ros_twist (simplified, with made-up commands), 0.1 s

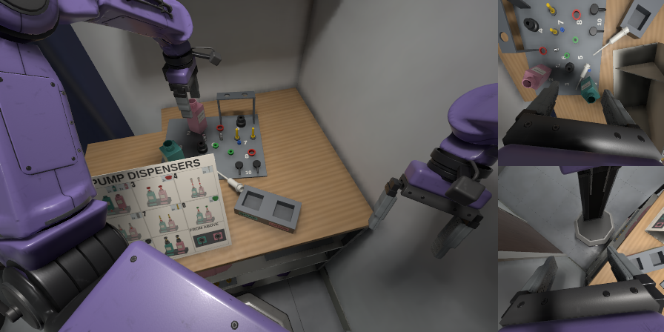R 362 -146 312, -48 0 -88, 0 100 0, 94. L 508 431 277, 0 -1 -100, -93 -37 0, 80. Base. Head 28 54. Camera 115 34 699, 52 27 -81, 46 -89 0

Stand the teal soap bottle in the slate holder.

right_twist: {linear: {x: 0.000, y: 0.000, z: 0.000}, angular: {x: 0.00, y: 0.00, z: 0.00}}
right_gripper: {position: 0.094}
left_twist: {linear: {x: -0.159, y: 0.115, z: -0.078}, angular: {x: 0.02, y: 0.02, z: 1.55}}
left_gripper: {position: 0.080}
cmd_vel: {linear: {x: 0.000, y: 0.000}, angular: {z: 0.00}}
head: {pan: 0.00, tilt: 0.00}
